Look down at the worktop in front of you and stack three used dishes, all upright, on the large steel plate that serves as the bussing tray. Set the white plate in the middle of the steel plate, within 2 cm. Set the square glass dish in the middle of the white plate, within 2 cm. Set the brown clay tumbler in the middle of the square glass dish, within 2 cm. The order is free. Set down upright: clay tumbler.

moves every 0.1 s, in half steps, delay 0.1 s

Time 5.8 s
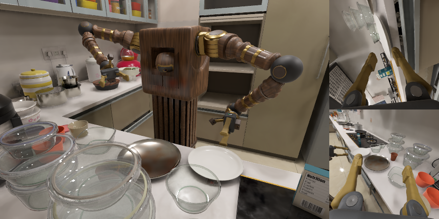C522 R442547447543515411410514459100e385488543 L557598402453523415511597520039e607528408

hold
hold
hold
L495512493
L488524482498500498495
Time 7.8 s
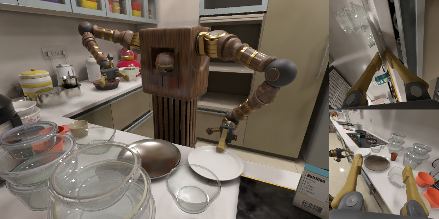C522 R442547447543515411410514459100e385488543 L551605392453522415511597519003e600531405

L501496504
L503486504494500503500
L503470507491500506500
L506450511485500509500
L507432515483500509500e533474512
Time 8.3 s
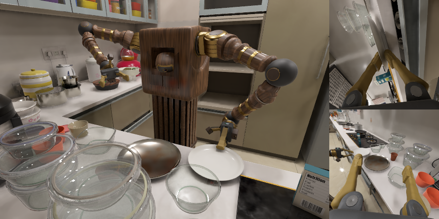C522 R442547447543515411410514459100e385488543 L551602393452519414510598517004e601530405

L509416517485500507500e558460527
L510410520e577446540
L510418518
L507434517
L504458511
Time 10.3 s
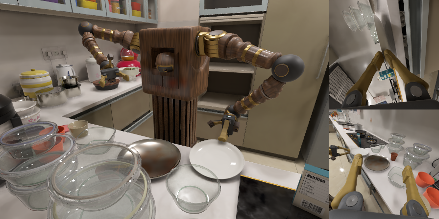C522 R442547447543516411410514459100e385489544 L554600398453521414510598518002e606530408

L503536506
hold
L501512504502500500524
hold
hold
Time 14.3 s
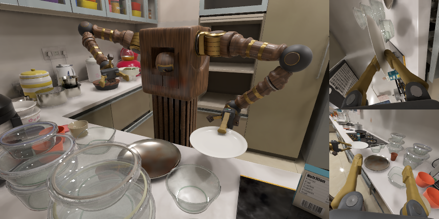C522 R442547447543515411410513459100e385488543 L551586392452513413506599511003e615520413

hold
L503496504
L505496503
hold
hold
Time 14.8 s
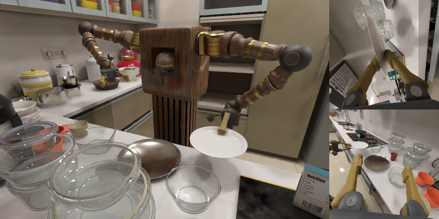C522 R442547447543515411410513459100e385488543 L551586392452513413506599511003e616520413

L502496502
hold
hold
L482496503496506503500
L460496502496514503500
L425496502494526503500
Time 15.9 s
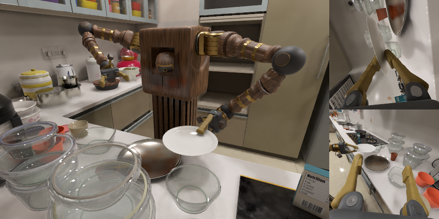C522 R442547447543516411410513459100e385488543 L524586392427509432507600506003e600521403

L348510505500550500500
L360522505503546493500
L397542504511534482500
L440556504514520469500
L476556503519508460500
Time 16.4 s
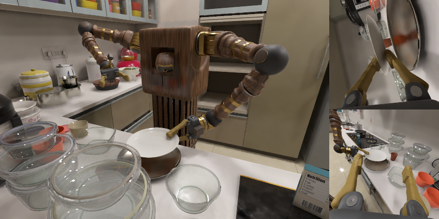C522 R442547447543516411410514459100e385488543 L499592392412519456517598508003e582518395

L494546503520502457500
L501532504520500457500
L503522504519500462500
L505516503518500466500
L505512503513500473500
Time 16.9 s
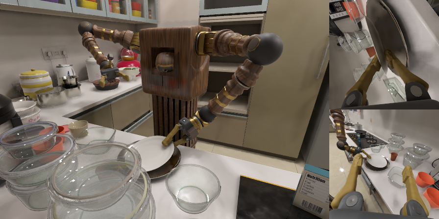C522 R442547447543515411410513459100e385488543 L498599392421548461544588520003e576508393

L503508504509500482500
L503510504506500491516
hold
hold
hold
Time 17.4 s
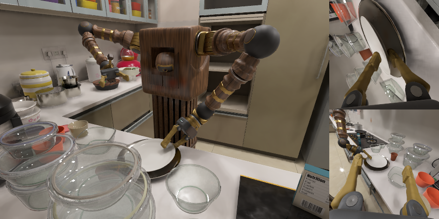C522 R442547447543515411410514459100e385488543 L498601392426556463550583524022e573505393

L501498504502500498500
L503498504506500487500
L503500506512500475500
L507500507515500464500
L512500508521500459500
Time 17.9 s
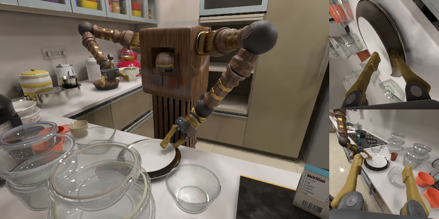C522 R442547447543515411410513459100e385488543 L498601392432565466559576528022e569499393

L516498509522500455500
L520498510522500455500
L523496512522500455500
L523496512519500460500
L518496509513498471500
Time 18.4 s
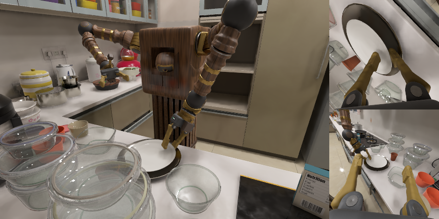C522 R442547447543515411410513459100e385488543 L502602394454586478578551537022e552483397

hold
hold
L505500503502500498500
hold
hold
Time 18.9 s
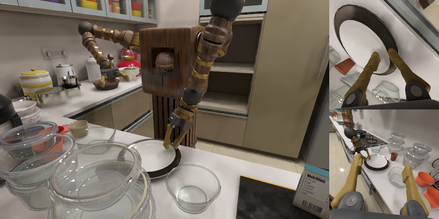C522 R442547447543515411410514459100e385488543 L503601395461590480581544539022e547479400

hold
L507482505
L510464508500502500500
L501436516500506498500
L482420524500512498506
L438430526499522496500
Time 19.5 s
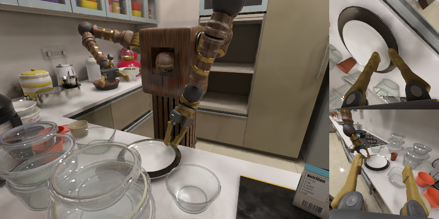C522 R442547447543515411410513459100e385488543 L503596396461590481581544538022e548471403

L395450527501532496510
L362472525501538496500
L346482524501540496504
L342486527501542496500
L342488527501542496504
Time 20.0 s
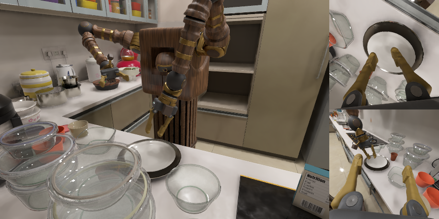C522 R442547447543515411410514459100e385488543 L481587400460591490589541519037e530466413

L352488527501540496500
L366488524502536498500
L394490521502528498500
L421492515500520500500
L453494509500512500500
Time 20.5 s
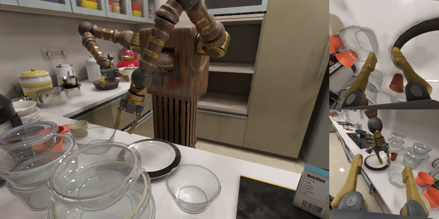C522 R442547447543515411410514459100e385488543 L454586404462593501593538497041e516470419

hold
hold
L501498504
hold
hold
L494514503
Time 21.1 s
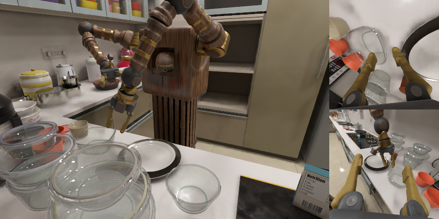C522 R442547447543515411410513459100e385488543 L449585404462593502592538494041e514471420

L487532505500500502496
L478554504
L473566505500498502492
L473568505
L477558507498498500492
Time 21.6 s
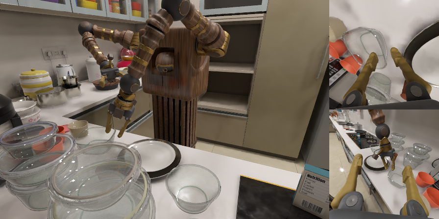C522 R442547447543516411410514459100e385488543 L446594405462592503592538494032e510480419

L485540505498500500500
L493522503
hold
hold
hold
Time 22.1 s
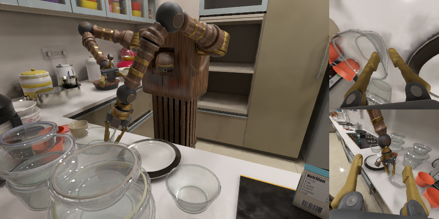C522 R442547447543515411410513459100e385488543 L443601405462592502592538494024e507486419

L501498504500500500476
hold
hold
hold
hold
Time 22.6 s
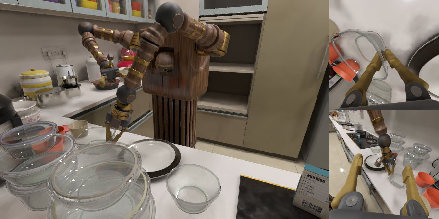C522 R442547447543515411410514459100e385488543 L443601405462592502592538494003e507486419

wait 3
L503496504
L503486504
L503472504
L501450504500500502500
L501432504
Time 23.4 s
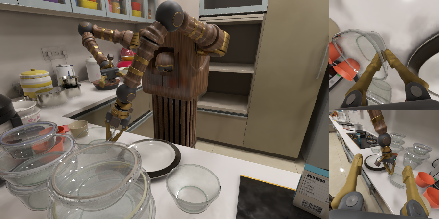C522 R442547447543515411410514459100e385488543 L443598405462593502592538494003e507483420

L503418504
L500414502
L503426504
L501442504
L503464504
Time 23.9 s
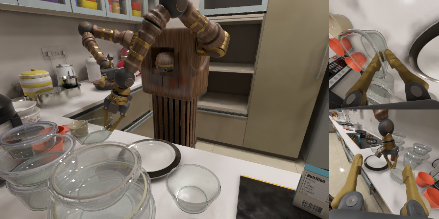C522 R442547447543515411410514459100e385488543 L443584405462593502592538494004e511472423

L501478504
hold
hold
hold
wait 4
L501494504
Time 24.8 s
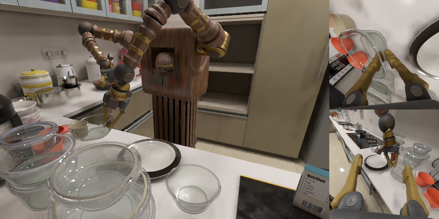C522 R442547447543515411410514459100e385488543 L443582405462593502592538494004e511471423

L501494504501500504500
hold
hold
hold
L518496499
L539496490499500504500
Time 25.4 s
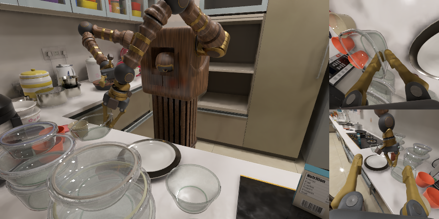C522 R442547447543515411410514459100e385488543 L443582405462592503592539494004e512471423

L571496478499500506500
L600494468500500508500
L623496460502500510500
L634496456502500510500
L642498454502500512500
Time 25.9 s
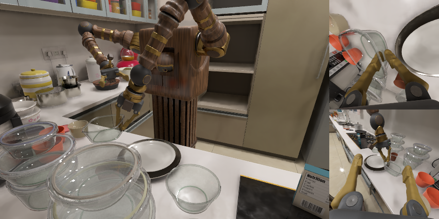C522 R442547447543515411410514459100e385488543 L461582398457590503590543494004e529468412

L644496454500500512500
L646498453500500512500
L644502454500500510500
L632524456500500510500
L615548463
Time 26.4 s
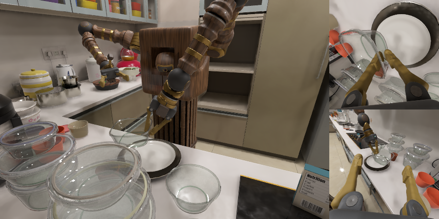C522 R442547447543515411410514459100e385488543 L489582388451587503587549494004e560471402

L583568474499500506500
L550574484
L524566495
L511550502
L505532503
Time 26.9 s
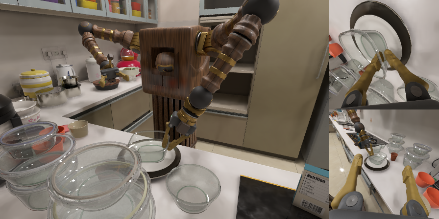C522 R442547447543516411410514459100e385488543 L500596384449586503586551494004e570484397

L501518504500500500520
hold
hold
L503500504
hold
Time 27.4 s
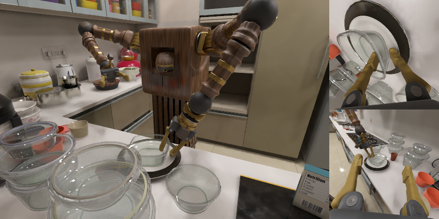C522 R442547447543515411410514459100e385488543 L499599384449586503586551494026e570487396

hold
hold
L511484502
L518466500498500500504
L526436495496502499500
L520416486491504496514
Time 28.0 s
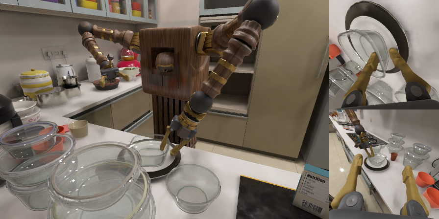C522 R442547447543515411410514459100e385488543 L501596384449586503586551494030e572483397

L482412469483510485500
L435422449473514477519
L394438435463518468500
L370454428459520467520e281474547
L362470427457522466500e280510553
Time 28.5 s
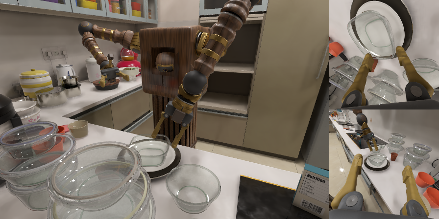C522 R442547447543515411410514459100e385488543 L492581375460592493590538480062e549466406

L360486429455522466517
L367496432457522468500
L376504441460520471507
L399506454469516477500
L426506467477512484500
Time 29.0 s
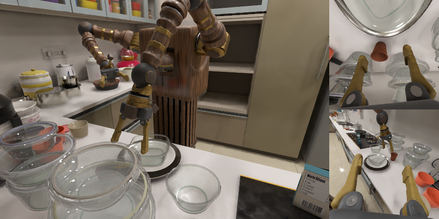C522 R442547447543515411410514459100e385488543 L466580361479594472591509460091e515473418

L458504482484508491500
L480502492491504496500
hold
hold
hold
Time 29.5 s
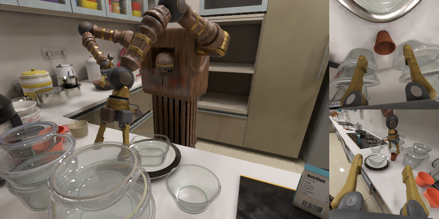C522 R442547447543515411410513459100e385488543 L459581357483592465590500456091e509478421

hold
L503498506
L503500504
L502514498
L498532492
L495554485
L492566479
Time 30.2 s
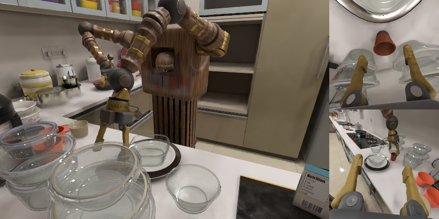C522 R442547447543515411410513459100e385488543 L458584356483592465590500456091e508482419

L492568479
L493558483500500500493
L496540491
L497522496
hold
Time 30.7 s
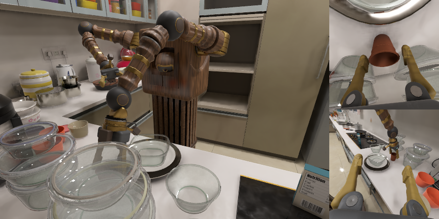C522 R442547447543516411410514459100e385488543 L456595351483592465590500457084e507494416

hold
hold
L503498506500502500460
hold
hold
